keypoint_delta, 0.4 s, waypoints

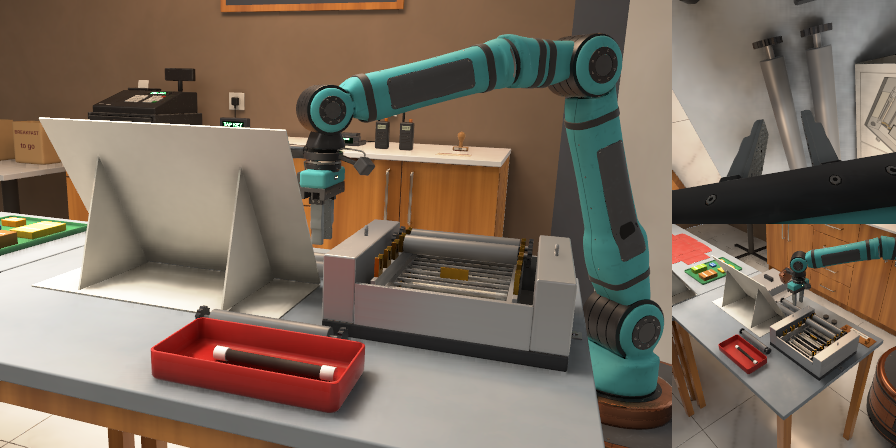R -18 252 1066, 0 100 0, -32 0 -95, 37. Camera 296, 1 21 98, 100 -3 0

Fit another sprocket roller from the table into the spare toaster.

R500545500500500500499500500
